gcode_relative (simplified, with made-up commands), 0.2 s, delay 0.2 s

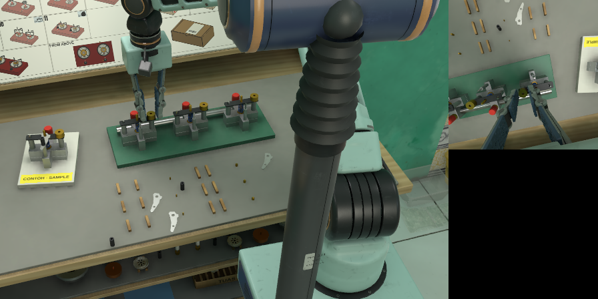R 552 248 104, 0 0 -100, -9 100 0, 25. Camera -565 379 979, 72 -20 -66, -24 -97 2

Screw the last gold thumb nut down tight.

G91 G1 X-0.5 Y-0.6 Z0.5 A0.0 B0.0 C-25.1 S0.0
